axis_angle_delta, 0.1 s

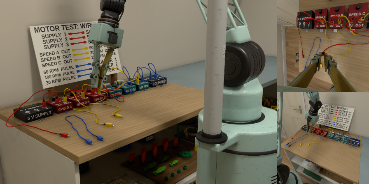R 575 163 146, -4 32 -95, -6 -95 -32, 12. Camera -522 988 489, 69 -67 -27, -70 -71 -2

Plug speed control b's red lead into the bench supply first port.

position: 2.9 4.8 1.0; rotation: 0.07 -1.00 0.00 9.3; gripper: 0.0
